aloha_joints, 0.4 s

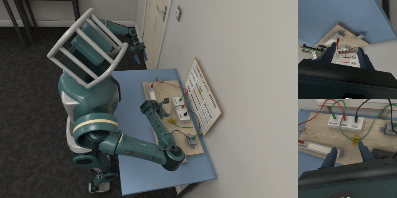R joints 82 25 -104 124 29 -73 87, 430 11 155, 64 30 -71, 42 -91 -1, 60. L joints 77 97 -99 91 141 -58 -91, 379 466 148, 36 -61 -71, 87 50 1, 60. Torso joints 467. Base. Camera 87 -602 1129, 22 58 -79, 97 -19 13
[1.349, 1.700, -1.725, 1.586, 2.458, -1.020, -1.583, 0.54, 1.439, 0.441, -1.809, 2.168, 0.512, -1.276, 1.526, 0.54, 0.467, 0.000, 0.000, 0.000]

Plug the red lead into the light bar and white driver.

[1.348, 1.697, -1.726, 1.574, 2.463, -1.026, -1.592, 0.54, 1.451, 0.440, -1.825, 2.177, 0.512, -1.277, 1.543, 0.54, 0.469, 0.000, 0.000, 0.000]
